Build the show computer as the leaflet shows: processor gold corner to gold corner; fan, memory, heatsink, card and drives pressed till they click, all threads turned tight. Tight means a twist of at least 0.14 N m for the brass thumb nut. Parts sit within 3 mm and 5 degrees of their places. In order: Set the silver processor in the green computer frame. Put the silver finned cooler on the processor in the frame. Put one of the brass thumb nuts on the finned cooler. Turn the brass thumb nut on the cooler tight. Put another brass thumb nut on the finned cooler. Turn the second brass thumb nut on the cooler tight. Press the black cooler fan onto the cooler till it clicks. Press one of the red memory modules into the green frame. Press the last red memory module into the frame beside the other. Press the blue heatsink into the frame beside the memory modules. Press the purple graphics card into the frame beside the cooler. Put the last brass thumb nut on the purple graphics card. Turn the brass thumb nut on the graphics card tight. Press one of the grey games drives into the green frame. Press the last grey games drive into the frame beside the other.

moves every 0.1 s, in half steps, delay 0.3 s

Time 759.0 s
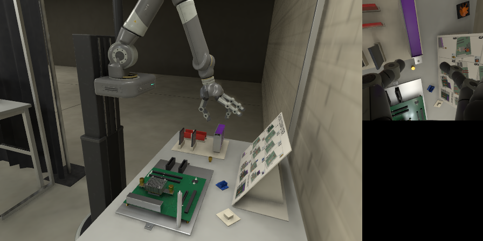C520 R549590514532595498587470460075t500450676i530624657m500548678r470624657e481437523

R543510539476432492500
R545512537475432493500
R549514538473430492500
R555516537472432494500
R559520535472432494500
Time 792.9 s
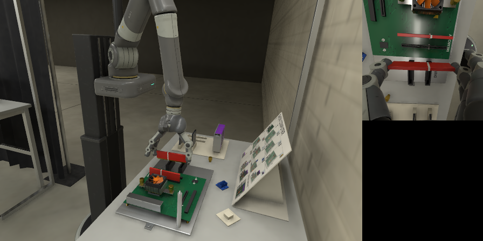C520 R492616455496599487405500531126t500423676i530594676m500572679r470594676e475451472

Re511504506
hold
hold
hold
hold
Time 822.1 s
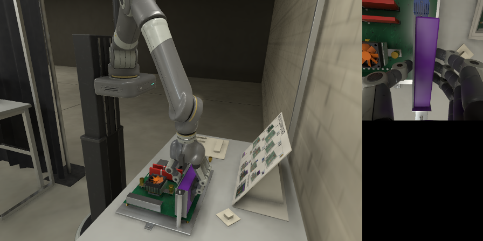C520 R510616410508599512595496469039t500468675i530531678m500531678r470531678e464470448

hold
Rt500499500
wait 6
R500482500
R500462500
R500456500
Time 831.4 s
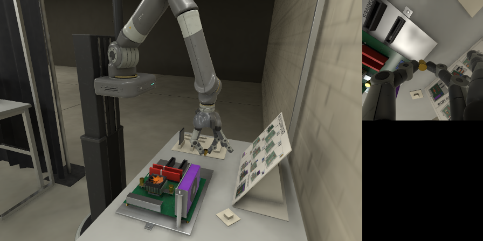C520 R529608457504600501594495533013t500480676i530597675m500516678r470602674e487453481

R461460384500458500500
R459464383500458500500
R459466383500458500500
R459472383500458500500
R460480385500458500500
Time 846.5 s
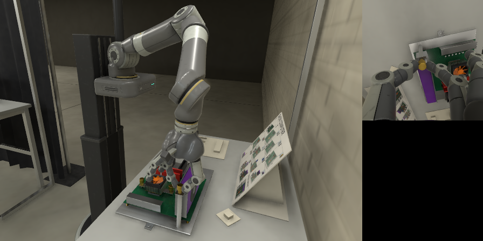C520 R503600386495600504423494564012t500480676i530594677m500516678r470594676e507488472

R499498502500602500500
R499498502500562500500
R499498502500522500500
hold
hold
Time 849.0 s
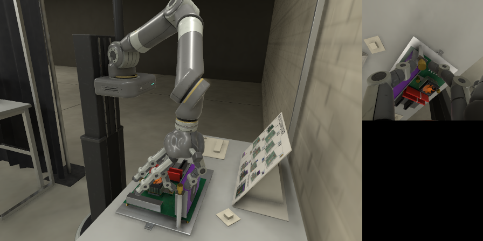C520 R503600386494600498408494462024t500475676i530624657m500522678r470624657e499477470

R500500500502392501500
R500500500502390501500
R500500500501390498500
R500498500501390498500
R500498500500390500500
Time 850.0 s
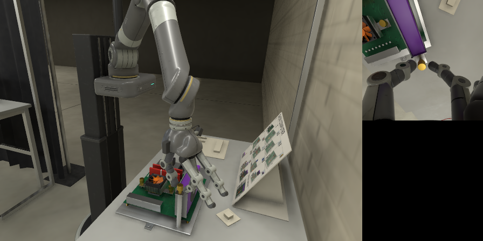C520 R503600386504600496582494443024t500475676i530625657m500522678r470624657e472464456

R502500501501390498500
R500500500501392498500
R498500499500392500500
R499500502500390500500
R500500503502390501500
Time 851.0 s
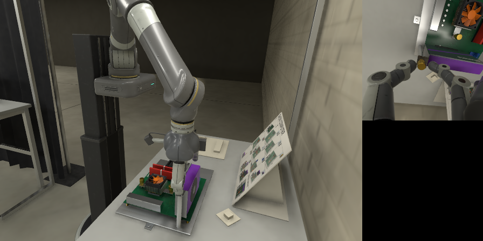C520 R503600386500600506506494600024t500475676i530625657m500522678r470624657e454471444

R500500500500504500500t500504500m500495500
R500500500500506500500t500505500m500494500
R500500500500506500500m500494500
R500500500500508500500t500505500m500494499
R500500500500514500500t500501500m500498499
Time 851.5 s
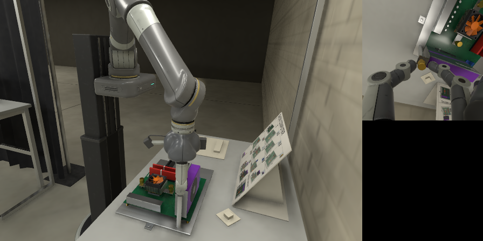C520 R503600386500600506498494600023t500475676i530625657m500521678r470624657e454471444

R502500501500526500500t500503499i500498502m500494498r500498502
R500500503500560500500t500506498i500494505m500490496r500494505
R499500502500594500500t500508497i500493506m500487495r500493506
R500500500500608500500i500492506m500489496r500492506
R500498500500612500500t500508497i500492506m500488496r500492506
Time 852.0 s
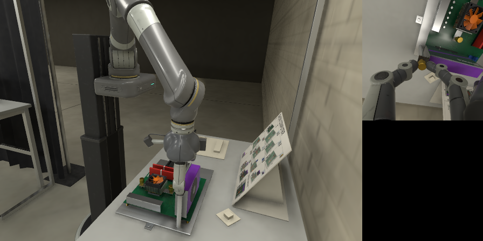C520 R503600386501600506512494599015t500479676i530624657m500517678r470624657e454471444

R499498502500612500500i500492506r500492506
R499498502500610500500i500492505r500492505
R499498502500610500500i500492505r500492505
R499498502500610500500i500492505r500492505
R499498502499610502500i500492505r500492505
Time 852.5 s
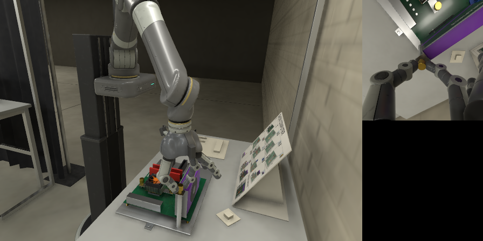C520 R503600386505600503590494543013t500479676i530613666m500515678r470613666e461467448

R499500502499610502500i500492504r500492504
R500500503500610500500i500493504r500493503
R499498502500610500500i500494503r500495502
R499498502500610500500
R502500501500610500500e560518534
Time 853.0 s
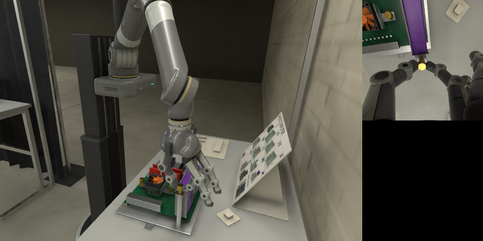C520 R503600386504600497581494442013t500479676i530601674m500515678r470600674e472465456

R502498501499610502500
R502498501499610502500
R500500500500610500500
R499500502500610500500
R500498500500610500500
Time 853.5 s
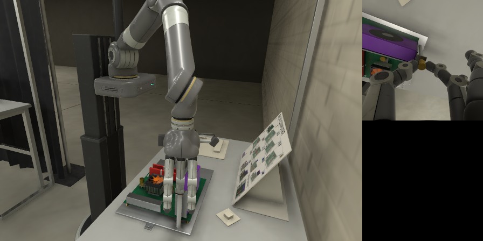C520 R503600386499600494488494401013t500479676i530595676m500515678r470596676e487468464

R500498500499610502500
R500500500499610502500
R500500500500610500500
R500498500500610500500
R500500500500610500500
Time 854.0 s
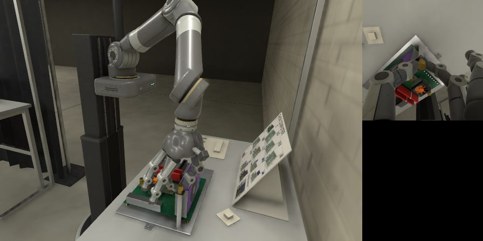C520 R503600386494600498407494463012t500479676i530595676m500515678r470596676e499477470

R500500500500610500500
R500498500500610500500
R500498500499610502500
R500498500499610502500
R500498500500610500500
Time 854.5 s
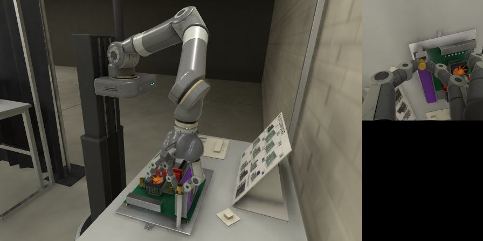C520 R503600386495600504423494564012t500479676i530595676m500515678r470596676e507488472

R500500500498602499500
R499500502500562500500
R499498502500520500500
hold
hold
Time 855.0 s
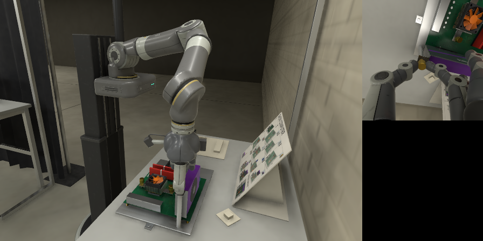C520 R503601386501600506517494598012t500480676i530595676m500515678r470596676e512498475

hold
hold
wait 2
R499498502500498500500t500504499m500494498
R499498502500494500500t500501500m500499500
R499498502500492500500t500499500m500502500
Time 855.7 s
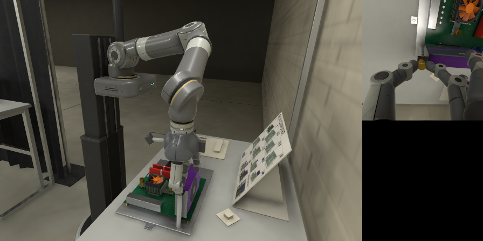C520 R503601386501600506525494597012t500479676i530595676m500515678r470596676e512499475

R499498502500492500500t500497500m500503500
R500498500500486500500t500496499m500504499
R500500500500474500500t500496499i500508496m500506499r500508496
R500500500500440500500i500517491m500505500r500516491
R500500500500406500500t500501500i500522486m500503500r500517490
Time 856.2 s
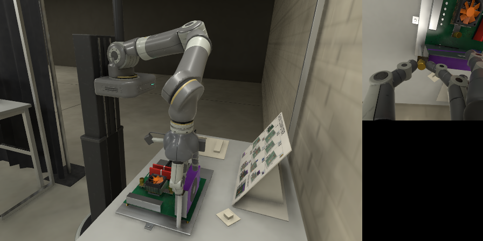C520 R503600387501600506519494598018t500477676i530595676m500517679r470596676e512498475

R498498499500392500500t500501500i500519487r500516489
R500498500500390500500i500512490r500512491
R502498501500390500500i500507494r500509493
R500500500500390500500i500503497r500506495
R500500500500390500500i500503497r500504497
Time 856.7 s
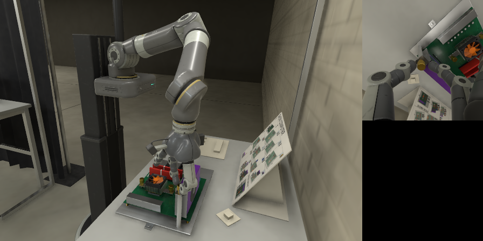C520 R502600386497600505447494584024t500475676i530619662m500522678r470615664e509492473

R500500500500390500500r500503498
R500498500500390500500
R500498500500390500500i500503497
R499498502500390500500i500506494
R500500500500390500500
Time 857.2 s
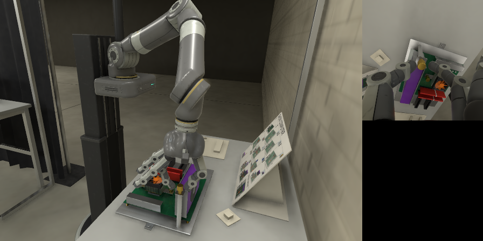C520 R503600386494600500400494493024t500475676i530619662m500522678r470625657e502481471

R500498500500392500500
R500500500502390501500
R500500500502390501500
R500500500501392498500
R500498500501390498500
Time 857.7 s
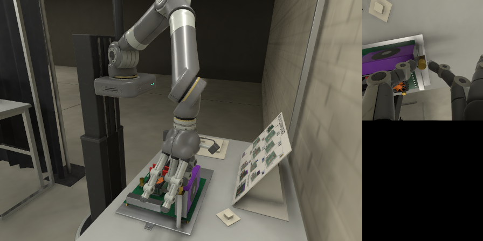C520 R503600386497600494458494409024t500475676i530619662m500523678r470625657e492471467

R497498500500390500500
R500500500500390500500
R500500500501390498500e455496473
R500500500503392500500
R500500500502390501500
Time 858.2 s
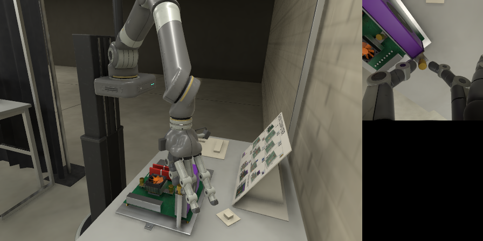C520 R503600386503600495560494420024t500475676i530619662m500522678r470625657e477465459

R499500502500390500500
R500500500501392498500
R500500500501390498500
R500500500500390500500
R500500500500390500500
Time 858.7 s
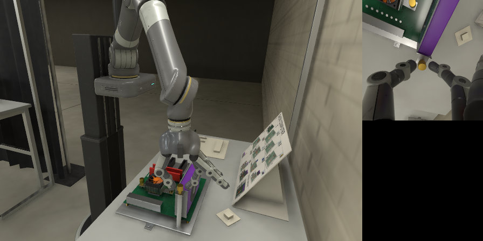C520 R503600386505600501599495514024t500475676i530619662m500523678r470625657e465465452

R500500500500390500500
R498500499500390500500
R500500500500398500500
R500500503502438501500
hold
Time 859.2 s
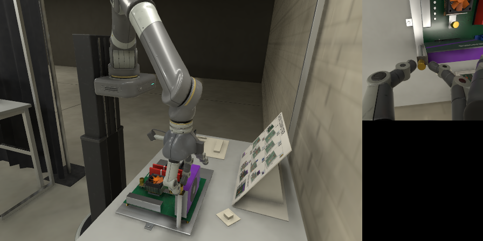C520 R503600386502600505535495594024t500475676i530619662m500523678r470625657e456469446

R502500501500498500500
hold
R500500500t500503500m500496500
R500500500500504500500t500504500m500495500
R500500500500506500500t500504500m500495500
R500500500500506500500t500501500m500495500
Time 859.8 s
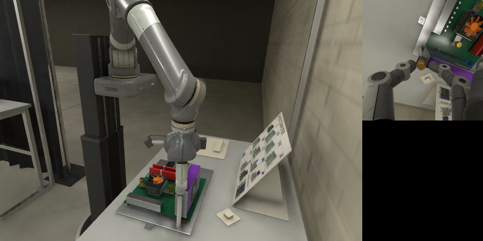C520 R503600387499600506497494600024t500475676i530619662m500523678r470625657e454471444

R500498500500508500500t500499500m500495500
R500498500500514500500m500495500
R500500500500526500500t500502500m500497499
R500500500500560500500t500506499i500503497m500493497r500497502
R500500500498594499500t500508498i500499501m500489495r500493506
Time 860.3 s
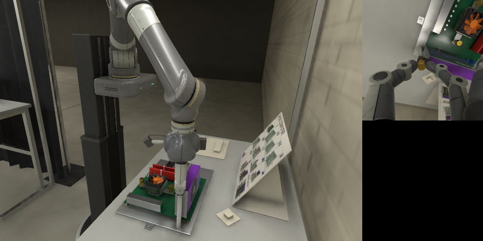C520 R503600386500600506502494600016t500477676i530619662m500516678r470625657e454471444

R500500500498608499500i500495504m500489495r500493506
R500498500500612500500t500508497i500494504m500488495r500492506
R500498500500612500500i500494504r500492506
R498500499500610500500i500494504r500492506
R498498499500610500500i500492505r500492505
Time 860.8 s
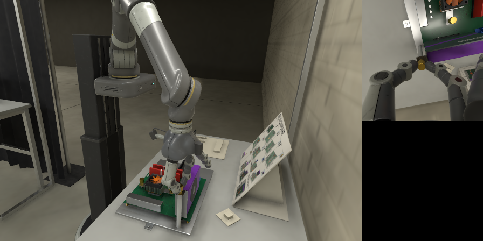C520 R503600387504600504563494577013t500479676i530616664m500515678r470619662e457468446

R498498499500610500500t500507498i500492505r500492505
R498498499499610502500r500493504
R497498500499610502500i500496502r500492504
R497498500500610500500
R497498500500610500500i500497501r500494503
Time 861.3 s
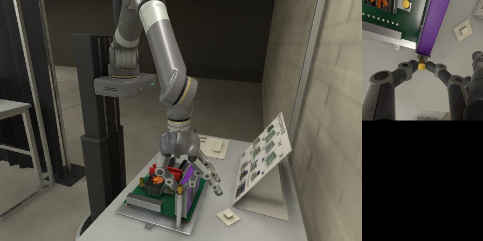C520 R503600386506600499598494481012t500479675i530605672m500515678r470607670e467465453

R497500500500610500500i500497501r500494503
R497500500499610502500i500496502
R497498500499610502500i500496502r500497501
R496498502500610500500
R498498503500610500500
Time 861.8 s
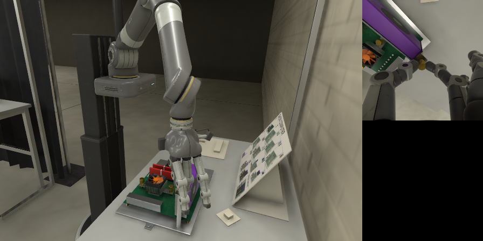C520 R503600386502600495530494405012t500479676i530599674m500515678r470597675e480466460

R498500503500612500500
R498500503502610501500
R498500503502610501500
R499500502499610502500
R499500502499610502500
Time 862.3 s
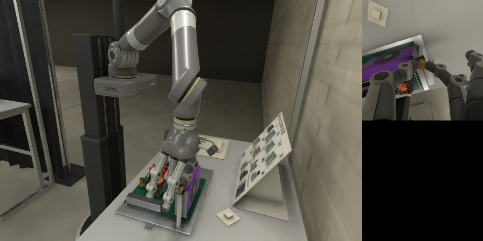C520 R503600386496600496431494428013t500479676i530596676m500515678r470594676e494472468

R500500503500610500500e533544513
R500500503500610500500
R500498503500610500500
R499498502500610500500
R499500502500608500500
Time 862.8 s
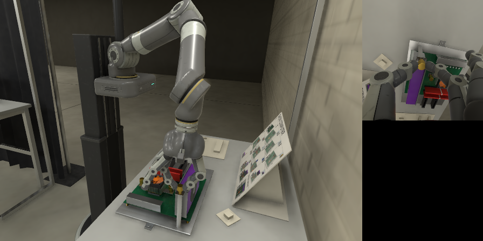C520 R502600386494600501404494526012t500479676i530596676m500515678r470594676e504484472

R500498500500610500500
R500498500500610500500
R500500500500602500500
R500498500500562500500
R502498501500520500500
